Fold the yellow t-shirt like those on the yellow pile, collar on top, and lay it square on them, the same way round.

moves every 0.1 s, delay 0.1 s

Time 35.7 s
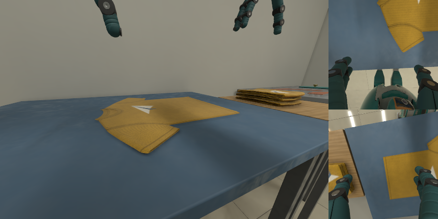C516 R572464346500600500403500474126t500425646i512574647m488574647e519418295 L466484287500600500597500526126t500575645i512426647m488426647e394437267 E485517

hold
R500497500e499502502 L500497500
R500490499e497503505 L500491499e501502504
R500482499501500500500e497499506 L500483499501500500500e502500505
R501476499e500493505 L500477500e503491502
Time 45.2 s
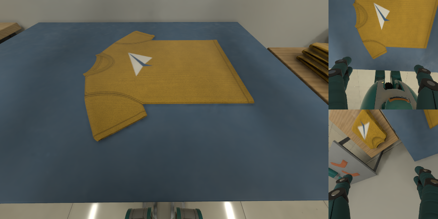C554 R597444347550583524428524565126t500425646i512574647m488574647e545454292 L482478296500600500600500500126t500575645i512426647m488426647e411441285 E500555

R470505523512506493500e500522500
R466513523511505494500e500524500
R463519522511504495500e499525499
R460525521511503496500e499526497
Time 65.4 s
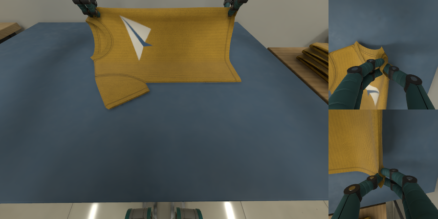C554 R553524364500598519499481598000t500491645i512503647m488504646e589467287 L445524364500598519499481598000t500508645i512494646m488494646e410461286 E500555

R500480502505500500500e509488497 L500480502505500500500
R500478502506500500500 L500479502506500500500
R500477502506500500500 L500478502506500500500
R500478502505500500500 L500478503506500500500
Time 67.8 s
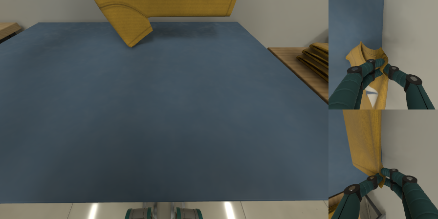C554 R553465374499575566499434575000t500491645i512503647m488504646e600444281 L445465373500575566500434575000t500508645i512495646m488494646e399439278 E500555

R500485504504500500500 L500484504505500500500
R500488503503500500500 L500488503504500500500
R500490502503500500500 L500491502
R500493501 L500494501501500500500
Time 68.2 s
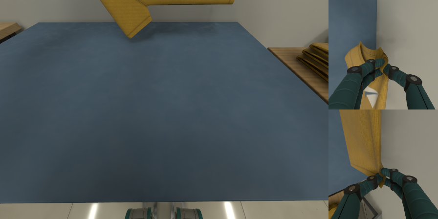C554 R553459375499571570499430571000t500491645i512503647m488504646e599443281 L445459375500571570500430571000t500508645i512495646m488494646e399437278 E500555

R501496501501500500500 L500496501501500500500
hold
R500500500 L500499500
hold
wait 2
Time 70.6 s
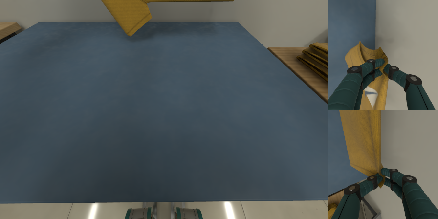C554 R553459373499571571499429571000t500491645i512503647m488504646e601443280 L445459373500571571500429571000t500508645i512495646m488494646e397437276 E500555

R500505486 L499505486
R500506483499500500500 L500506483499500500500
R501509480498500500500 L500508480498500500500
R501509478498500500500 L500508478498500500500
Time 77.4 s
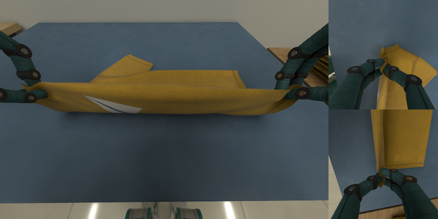C554 R554535282500599515499485599000t500491645i512503647m488504646e626466258 L445534282499599515499485599000t500507645i512495646m488494646e375458258 E500555

R500517493499500500500 L500517492499500499500
R500517493 L500517493499500500500
R500517493499500500500 L500517494499500500500e501508503
R500517494 L500517494499500500500
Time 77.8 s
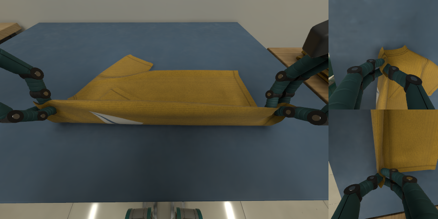C554 R554542279500599513499487599000t500491645i512503647m488504646e626471257 L445542279500599513499487599000t500507645i512495646m488494646e375463258 E500555

R501516495 L500515494
R501513496500500500500 L500513495
R500511496 L500512496
R500509497 L500509497
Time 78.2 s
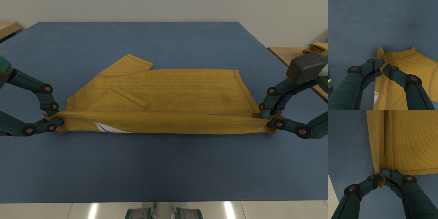C554 R554548277500599513499487599000t500491645i512503647m488504646e626475257 L446547276500599513500487599000t500507645i512495646m488494646e375467258 E500555

R500506498 L500506499
R500504498 L499504499
hold
hold
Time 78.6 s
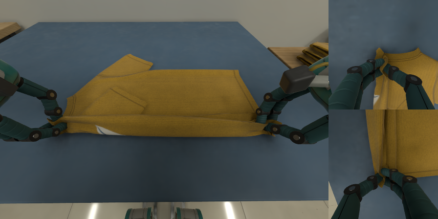C554 R554550277500599513499487599000t500491645i512503647m488504646e626476256 L445549276500599513499487599000t500507645i512495646m488494646e375468258 E500555

L500500500
hold
L500500500499500500500
R500500500499500500500 L500500499
R500500498e499496502 L500500498499500500500
R500500496498500500500 L500500496498500500500
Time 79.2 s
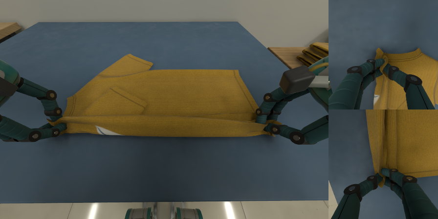C554 R554550276500599512499488599000t500491645i512503647m488504646e626475257 L445549276500599512499488599000t500507645i512495646m488494646e375468258 E500555

R501500494496500500500 L500500495496500500500
R501501493495501500500 L500500494496500500500
R500500493496500500500 L500500493496500500500
R500500493496500500500 L500501492495500500500
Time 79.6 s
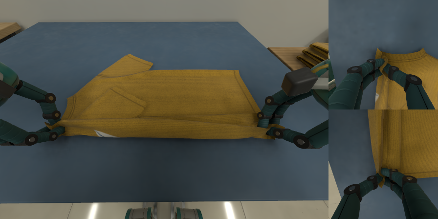C554 R554550274500600507499493600000t500491645i512503647m488504646e626475257 L445549273500600507499493600000t500507645i512495646m488494646e375468258 E500555

R500500493495500500500 L500501493495500500500
R500501494496500500500 L500500493496500500500
R500501493496500500500 L500500493496500500500
R501500492495500499500 L500500493496500500500
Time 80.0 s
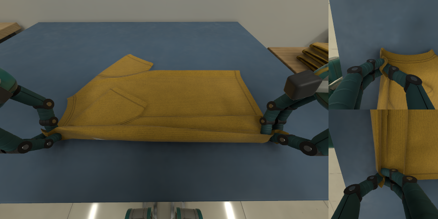C554 R554550270500600500499500600000t500491645i512503647m488504646e626475257 L445549270500600500499500600000t500507645i512495646m488494646e375468258 E500555

R500500493495500499500 L500500493496500500500
R500500494496500500500 L500500493496500500500
R500500494497500500500 L500501494496500500500
R500500495497500500500 L500501496497500500500
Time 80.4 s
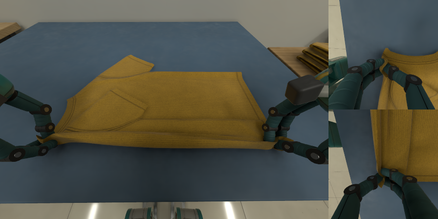C554 R554550267500600494499506600000t500491645i512503647m488504646e625475257 L446549266500600494499506600000t500507645i512495646m488494646e375468259 E500555

R500501497 L500500497498500500500
hold
R500500499
hold
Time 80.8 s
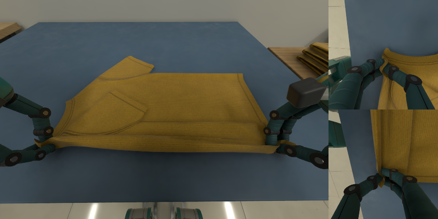C554 R554550266500600492499508600000t500491645i512503647m488504646e625475257 L446549265500600492499508600000t500507645i512495646m488494646e375468259 E500555

hold
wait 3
R501500499499500500500t500529482i500477487m500479488 L500500499499500500500t500472482i500522488
Rt500519488i500487491m500488492 L500500498498500500500t500482489i500513493m500513493
R500500498498500500500t500500497i500506498m500506498 L500500497t500501497i500495498m500496498
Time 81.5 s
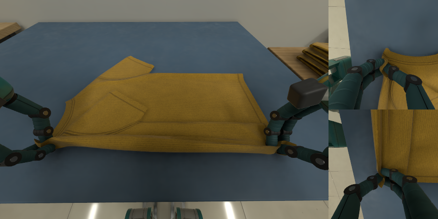C554 R554550266500600491499509600000t500491645i512503647m488504646e625475257 L446549265500600491499509600000t500507645i512495646m488494646e375468259 E500555

R500500497t500485500i500519500m500518500 L500500497499500500500t500516500i500483500m500484500
R500499497498500500500t500482501i500521501m500519501 L499500497498500500500t500518501i500481501m500482501
R500499497t500484502i500518501m500516501 L499499497498500500500t500517502i500484502m500484502
R500499498499500500500t500494501i500507501m500507501 L500499497498500500500t500507501i500494501m500493501
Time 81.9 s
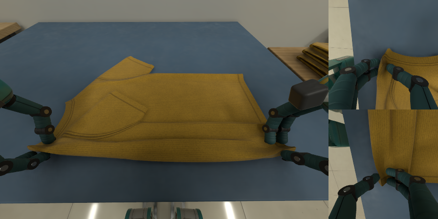C554 R554550265500599488499512599026t500478645i512520646m488520646e625475257 L445549264500599488500512599026t500522645i512479646m488479646e375468259 E500555

R500500497498500500500m500502500 L501499497498500500500t500501500m500499500
R500500496498500500500i500499500 L501499497498500500500t500499500
R500499496498500500500 L500499497
R500499496498500500500 L500499496498500500500
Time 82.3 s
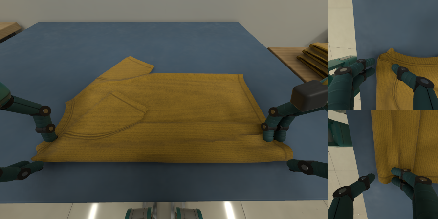C554 R554550263500599486499514599033t500474646i512524647m488524646e625475257 L446549262500599486500514599033t500526645i512476647m488476647e375468259 E500555

R500498497498500500500 L500499496
R500498496497500500500 L500498496498500500500e501496501
R500497495497500500500 L500497495497500500500
R500496494497500500500 L500496494497500500500
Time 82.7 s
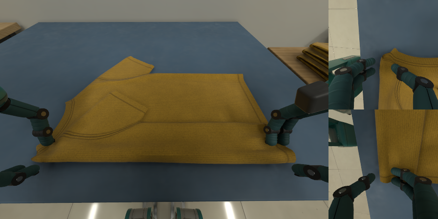C554 R554549261501598482499518598033t500475646i512524647m488524646e625475257 L446548260500599483499517599032t500525645i512476647m488476647e376467259 E500555

R500496494497500500500 L500496494497500500500
R500495495498500500500 L500495495497500500500
R500494496498500500500 L500494496
R500493498 L500494498499500500500
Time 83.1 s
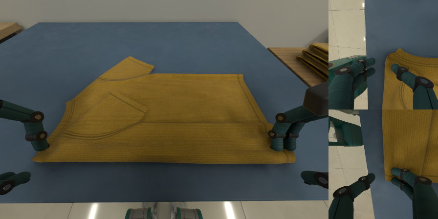C554 R554547259501598479499521598033t500475646i512524647m488524646e626474257 L446546258500598479499521598032t500525645i512476647m488476647e375466259 E500555

R500493499 L500493499499500500500
R500492499 L500492499
R500491499 L500490500
R500489500 L500489500
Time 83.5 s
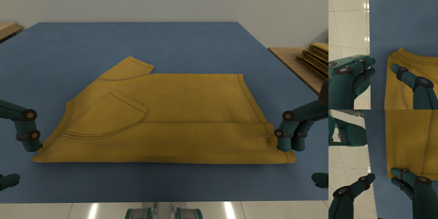C554 R554543258500598478499522598033t500475646i512524647m488524646e626471257 L446543257500597478499522597032t500525645i512476647m488476647e375463258 E500555

R500487501 L500488500
R500486500 L500486501
R500486500 L500485501
R500487501 L501487501e496513494
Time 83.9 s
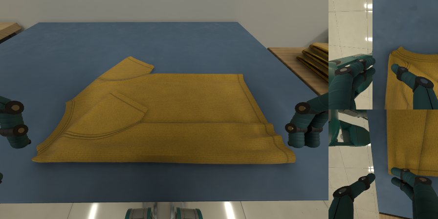C554 R554538258501598478499522598033t500475646i512524647m488524646e626468257 L446537258500598478499522598032t500525645i512476647m488476647e374460258 E500555

R500489501 L500490501e494536488
R500490501e501500499 L499491500e496544487
R500493501e501505498 L499493500e498532490
Le500514496
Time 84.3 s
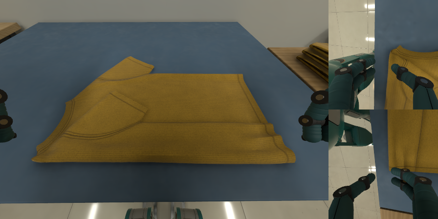C554 R554533259501598478499522598033t500475646i512524647m488524646e627467257 L446532258500597478500522597032t500525645i512476647m488476647e373474253 E500555

hold
hold
hold
hold
hold
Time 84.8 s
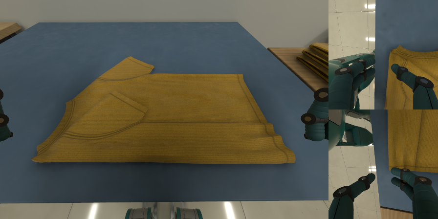C554 R554533259501598478499522598033t500475646i512524647m488524646e627467257 L446532258500597478500522597032t500525645i512476647m488476647e373475253 E500555

R499500499e500507499
Re500508499
hold
hold
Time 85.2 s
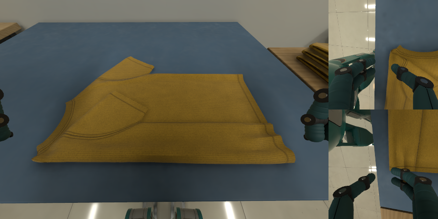C554 R554533258501598478499522598033t500475646i512524647m488524646e627470257 L446532258500597478500522597032t500525645i512476647m488476647e373475253 E500555

R500499503t500501500 L500499503
R500499505t500506498i500496499m500497499 L501499506
R500500509501500500500t500502500i500498500m500498500 L503498512501500500500
R500500513502500500500t500506498i500496499m500496499 L505497517502500500500
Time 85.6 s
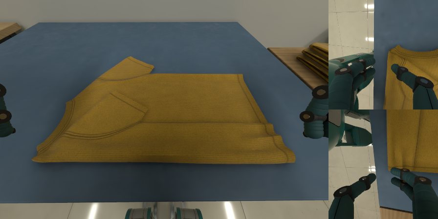C554 R554533261501598478499522598027t500478645i512522646m488523646e626469257 L446532261500598478500522598032t500525645i512476647m488476647e374475254 E500555

R500499518503500500500t500499501i500500501m500499501 L507497523503500500500
R499499522504500500500 L509497528504500500500
R499499525504500500500 L509497532504500500500
R500499527504500500500 L509497533504500500500
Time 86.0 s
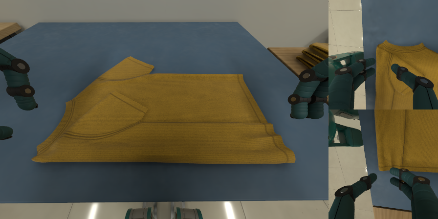C554 R554532270501599483499517599027t500478646i512522647m488522647e625469259 L450530273500599483500517599032t500525645i512476647m488476647e378476260 E500555

R500500527504500500500 L510498533503500500500
R500500526504500500500 L510499533503500500500
R500500525504500500500 L509500533504500500500
R500500525503500500500 L509500533504500500500
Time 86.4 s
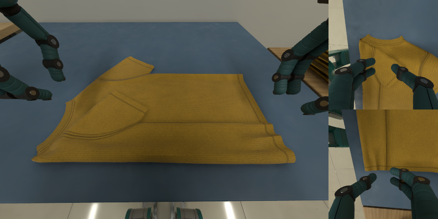C554 R554532282501599489499511599028t500477646i512522647m488522647e623469262 L454530288500599488500512599032t500525645i512476647m488476647e384477267 E500555

R500500526503500500500 L509500533503500500500
R500500526503500500500 L509500532503500500500
R500502525503500500500 L510502532503500500500
R500504525503500500500 L510504532503500500500
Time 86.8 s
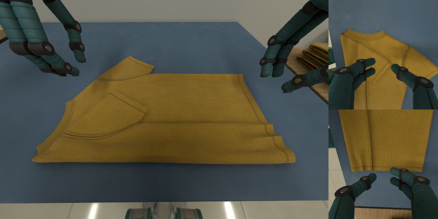C554 R554533293501600493499507600028t500477646i512522647m488522647e620470265 L458530302500600492500508600032t500525645i512476647m488476647e392478273 E500555

R500506525503500501500 L509507532503500500500
R500507524 L509509532503500500500
R500509524502500500500 L510510531
R500511525503500500500 L509512531503500500500
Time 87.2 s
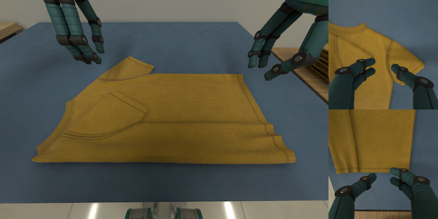C554 R554536304500600496499504600028t500477646i512522647m488522647e617472268 L462533317500600495500505600032t500525645i512476647m488476647e400479278 E500555

R500512524503500500500 L509515531
R500513523 L509516530502500500500
R500513523502500500500 L509516529502500500500
R500513522 L508516527503500500500
